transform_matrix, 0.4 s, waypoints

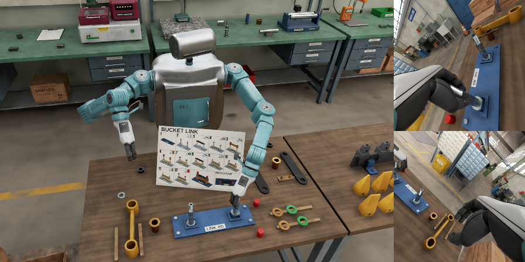R 521 -318 339, 0 0 -100, 100 8 0, 36, tips 15 21 124, 23 72 125, 7 72 125. L 667 96 120, -1 0 -100, -73 68 0, 16, tips 15 -30 124, 24 -60 125, 5 -61 126. Base. Camera 1394 -247 1118, -77 17 -62, 20 98 2
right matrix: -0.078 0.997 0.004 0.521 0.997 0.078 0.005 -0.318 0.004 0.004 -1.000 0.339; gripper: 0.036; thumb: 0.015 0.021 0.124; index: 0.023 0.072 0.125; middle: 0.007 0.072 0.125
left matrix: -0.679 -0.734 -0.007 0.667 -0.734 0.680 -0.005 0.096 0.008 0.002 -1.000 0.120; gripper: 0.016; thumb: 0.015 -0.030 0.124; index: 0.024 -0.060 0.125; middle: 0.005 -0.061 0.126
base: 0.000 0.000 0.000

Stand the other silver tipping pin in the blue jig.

right matrix: -0.078 0.997 0.004 0.521 0.997 0.078 0.005 -0.318 0.004 0.005 -1.000 0.340; gripper: 0.037
left matrix: -0.679 -0.733 -0.041 0.671 -0.734 0.678 0.046 0.093 -0.006 0.062 -0.998 0.116; gripper: 0.001; thumb: 0.018 -0.053 0.116; index: 0.021 -0.048 0.121; middle: 0.005 -0.049 0.121
